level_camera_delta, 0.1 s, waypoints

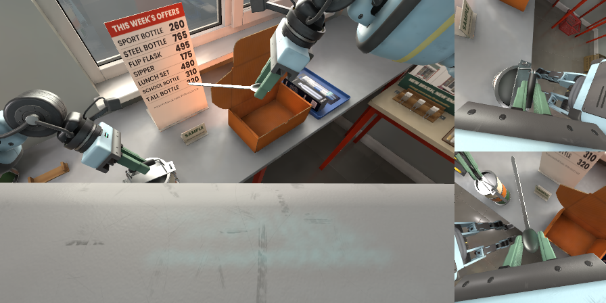R 76 285 354, -38 93 3, 11 1 99, 30. L -206 411 219, 57 82 -6, 42 -35 -84, 14. Base. Camera 622, 0 84 54, 100 0 0

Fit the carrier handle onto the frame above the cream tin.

R500501500500500500470 L500500500501499499487 B499500500
